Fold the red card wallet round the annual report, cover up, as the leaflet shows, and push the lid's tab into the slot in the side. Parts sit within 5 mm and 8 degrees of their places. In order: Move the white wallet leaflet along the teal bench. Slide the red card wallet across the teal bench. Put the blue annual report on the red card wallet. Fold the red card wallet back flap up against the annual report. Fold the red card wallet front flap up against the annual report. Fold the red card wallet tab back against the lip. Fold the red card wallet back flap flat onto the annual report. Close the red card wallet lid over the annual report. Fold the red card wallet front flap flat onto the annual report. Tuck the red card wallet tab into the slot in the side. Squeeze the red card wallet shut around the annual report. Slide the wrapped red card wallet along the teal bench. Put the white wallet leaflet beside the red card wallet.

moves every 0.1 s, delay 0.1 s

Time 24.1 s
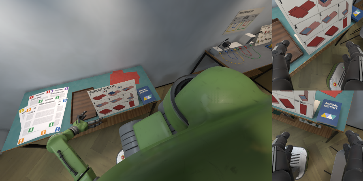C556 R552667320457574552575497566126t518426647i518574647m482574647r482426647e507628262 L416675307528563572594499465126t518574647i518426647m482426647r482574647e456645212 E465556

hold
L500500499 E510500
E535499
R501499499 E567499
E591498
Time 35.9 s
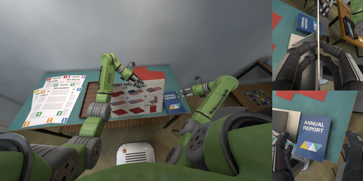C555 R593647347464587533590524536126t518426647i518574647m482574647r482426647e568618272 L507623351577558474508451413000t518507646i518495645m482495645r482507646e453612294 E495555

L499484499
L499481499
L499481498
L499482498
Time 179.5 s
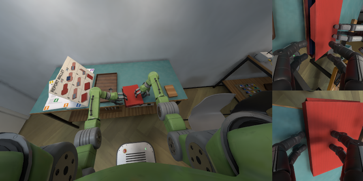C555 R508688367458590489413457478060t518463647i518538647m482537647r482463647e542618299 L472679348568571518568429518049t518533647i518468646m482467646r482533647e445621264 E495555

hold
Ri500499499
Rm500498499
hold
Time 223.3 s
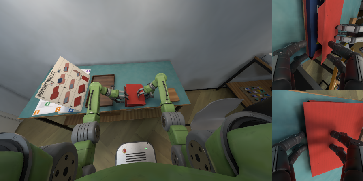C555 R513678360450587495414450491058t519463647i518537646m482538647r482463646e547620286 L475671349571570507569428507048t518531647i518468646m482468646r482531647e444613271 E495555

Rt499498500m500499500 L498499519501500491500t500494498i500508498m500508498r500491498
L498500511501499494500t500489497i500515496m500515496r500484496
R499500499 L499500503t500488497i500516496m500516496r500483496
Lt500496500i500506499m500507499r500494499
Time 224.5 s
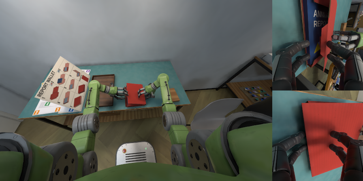C555 R514677359444583494418444491058t519463646i518537646m482537646r482463646e548620286 L475670358579560508560420507038t518528647i518473646m482473646r482532648e441613279 E495555

L507499500
L514498501
L515499502
Rt500498501 L513499501
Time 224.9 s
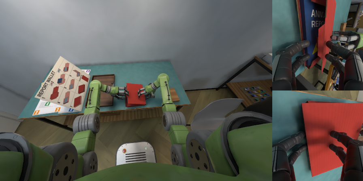C555 R514677359444583494418444491058t519463646i518537647m482537646r482463646e548620286 L478670358579560508560420507038t518527647i518473646m482473646r482528647e442613279 E495555

L512499500
L510499500
L506500500
Ri500501500 L501501500500499500500t500498500i500501500m500501501r500497500
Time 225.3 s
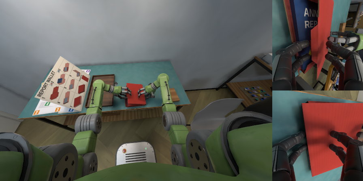C555 R514677359444583494418444491058t519463647i518537647m482537646r482463646e548620286 L483670359579560508560420507038t518527647i518473646m482473646r482528647e444614279 E495555

L499501499t500496499i500505499m500504500r500495499
L498501499t500498500i500501500m500501500r500498500
L498501499t500498499i500502499m500503499r500497499
L498501499t500493498i500508498m500509497r500491497
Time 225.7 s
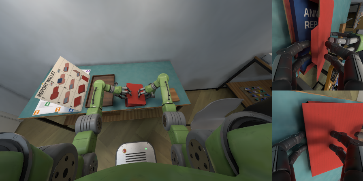C555 R514677359444583494418444491059t519463647i518537647m482537646r482463646e548620286 L483671359579560509560420507032t518524646i518476646m482476646r482524646e444614279 E495555

L499501499t500497500i500503500m500503500r500497500
L499501499t500496499i500506499m500506499r500494499
Rt499498499i500500499 L499499499500500503500t500492498i500512497m500512497r500488497
L500497499500500507500t500485494i500521491m500521491r500478491
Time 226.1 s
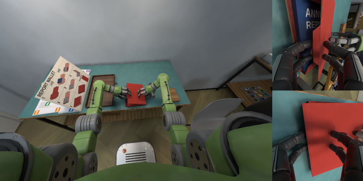C555 R514677359444583494417444491059t519463647i518537647m482537646r482463646e548620286 L482671359579560509560420507024t518520646i518480645m482480645r482520645e444614279 E495555

L501496499499500510500t500486495i500519492m500519492r500480491
L501496499499500511500t500488496i500518493m500515494r500482493
L501496499499500512500i500510497
Rt500498501 L502497499499500512500t500494498i500508498m500511496r500487496
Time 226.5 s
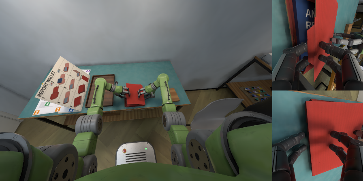C555 R513677359444583494417444491059t518463646i518537646m482537646r482463646e548621286 L482670359571570508569428508000t518509642i518493641m482493641r482510642e446612278 E495555

L501498499499500508500t500497499i500505498m500507497r500491497
Rt501498501 Lt500500501i500502500m500504499r500495499
Ri500500501 L501501499500500502500t500502501i500498501m500501500r500499500
Lt500502501m500502499
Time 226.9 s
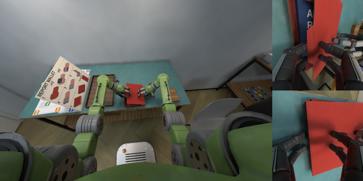C555 R514677359445583494417444491059t518463646i518537646m482537646r482463646e548620286 L482669359563577507577436509002t518510644i518492643m482492643r482510643e447610278 E495555

hold
Li500501499
Li500502499m500504498r500499500
Rt500498501 L500500499500500500500t500499500
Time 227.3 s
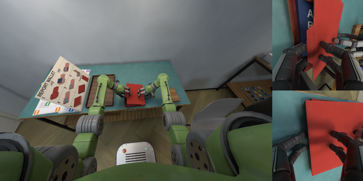C555 R514677360445583494417444491059t519463647i518537647m482537646r482463646e548620286 L483670359562578507577437509006t518511644i518489644m482491643r482510643e448611278 E495555

L500501499500500496500t500499500i500501500m500501499
L499502499501500492500t500501500i500499500m500499500r500501500
L499502499502500490500t500502500i500498500m500498500
L499502499502500489500t500501500i500499500m500500501r500501500
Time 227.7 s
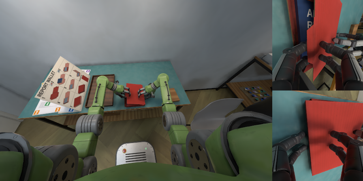C555 R514677360445583494417444491059t519463647i518537647m482537646r482463646e548620286 L482670359567574508573433509006t518511645i518490644m482491643r482510643e446611278 E495555

Rt500498500 L499501499501500488500t500501500i500499500m500499500
L499501499501500487500t500502500i500498500m500498500r500502500
L499500499t500509501i500490501m500490501r500511501
L499498500501500499500t500512501i500487502m500486502r500517502
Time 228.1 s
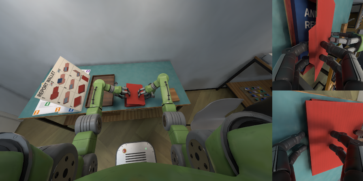C555 R514677360445583494417444491059t519463647i518537647m482537646r482463646e548620286 L482671359579561509560420507010t518513645i518488644m482489643r482512644e444613279 E495555

L494498498t500510502i500488502m500487503r500519503
L487499497500500501500t500506501r500509502
L482500497m500496501r500501501
L482500498m500498500
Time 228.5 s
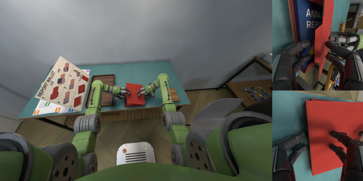C555 R513677360444583494418444491059t519463647i518538647m482537646r482463646e548620286 L479670358580560509560420507035t518525646i518475646m482475646r482530646e443613279 E495555

Ri500499499 L489500498t500501500
Li500499500m500499500
Rt500498500
Ri500501500 L500499499
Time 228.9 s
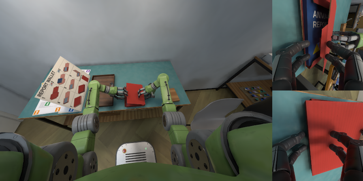C555 R514677359445583494417444491058t519463647i518536646m482537646r482463646e548620286 L475670358579560509560420507038t518528647i518474646m482474646r482528647e441613279 E495555

L500499498500500501500t500502500i500497500m500497500r500502500
L499500489500501504500t500507500i500494500m500493500r500505500
L498501479499502508500t500506500m500494500r500505500e505503483
L499504475499502508500t500503500r500504500
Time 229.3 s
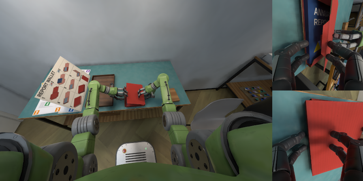C555 R514677359445583494417444491058t519463646i518537646m482537646r482463646e548620285 L474671355577563508563423506046t518532647i518470646m482470646r482531647e442613277 E495555

L501508475499501506500
R498501498500501497500 L502511477499501504500r500501500
R496502497501502492500 L503511480500501503500
R495502497501501490500 L505507488
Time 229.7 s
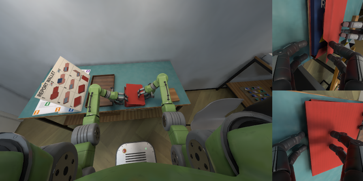C555 R513677359447585495415447492058t518463646i518537646m482537646r482463646e548620286 L474674345571570507570429506050t518533647i518468646m482467646r482534647e444615267 E495555

R494502498501500491500 L507503495r500499500
R496501499501500495500 L508501499
R499501499500501498500 L509500499
R500500499 L507499499
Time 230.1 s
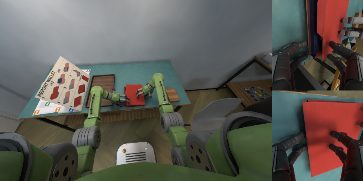C555 R512678359457590496410456492060t518462647i518537646m482537646r482463646e545620284 L477676343571571506570429506050t518533647i518467646m482467646r482533647e445615265 E495555

R499500499500500499500 L505498500
R498500499 L504498500
R498500499 L504498499
R498500499500500499500t499500500 L505498499i500501501
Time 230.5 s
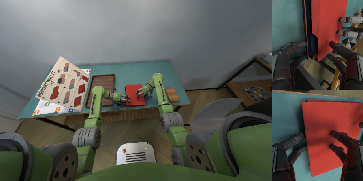C555 R511678359458591496410458492060t519461647i518537646m482537646r482463646e545620284 L479676343570571506570429506051t518533647i518466646m482466646r482533647e446615264 E495555

R498500499 L505499500
R498499499500500499500t500501500 L504499500
R498499500 L504499500500500500500m500502501
Rt501502500 L504499499
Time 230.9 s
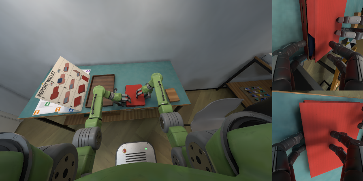C555 R511678359459591496409459492060t518461647i518537646m482537646r482462646e544620284 L481675343570571506570429506052t518533647i518465647m482466646r482533647e446615264 E495555

Rm500501501 Li500503500
Lm500503500
Rt500503500r500502501 Li500504499
hold
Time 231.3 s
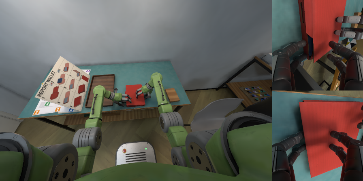C555 R511678359459591496409459492060t519461647i518537646m482537647r482462646e544620284 L481675343570571506571430506052t518533647i518465647m482466647r482533647e447615264 E495555

Rr500503500 Li500504499m500503499
Rt500503500
Rm500499500 Lm500503499
Rt500504500r500503500 Li500504500
Rt500504499 L502499500m500503500
Rm500499499 Li500505500
